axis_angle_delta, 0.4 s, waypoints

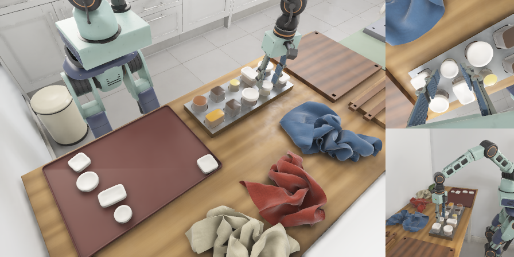R 497 387 80, -1 0 -100, -26 -96 0, 55. Base. Camera 868 -256 669, -48 40 -78, 62 79 2

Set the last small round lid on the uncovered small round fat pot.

position: 0.8 -5.7 3.0; rotation: 0.12 -0.28 -0.95 0.8
